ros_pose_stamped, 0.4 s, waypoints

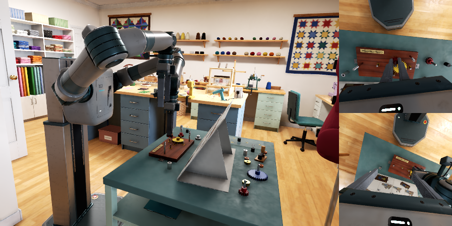R 495 -169 266, 0 0 -100, 0 100 0, 128. L 504 -27 75, 0 1 -100, 0 100 1, 17. Base. Camera 676 -1084 442, -16 96 -24, 98 18 4
right_pose: {position: {x: 0.4948, y: -0.1687, z: 0.2663}, orientation: {x: 0.000, y: -1.000, z: 0.000, w: 0.001}}
right_gripper: {position: 0.1280}
left_pose: {position: {x: 0.5043, y: -0.0275, z: 0.0750}, orientation: {x: 0.000, y: -1.000, z: -0.003, w: 0.001}}
left_gripper: {position: 0.0167}
base: {forward: 0.0000, left: 0.0000, turn_left: 0.000}

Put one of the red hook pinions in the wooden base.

right_pose: {position: {x: 0.4948, y: -0.1685, z: 0.2663}, orientation: {x: 0.000, y: -1.000, z: 0.000, w: 0.001}}
left_pose: {position: {x: 0.5038, y: -0.0264, z: 0.0714}, orientation: {x: -0.001, y: -1.000, z: -0.002, w: 0.000}}
left_gripper: {position: 0.0000}
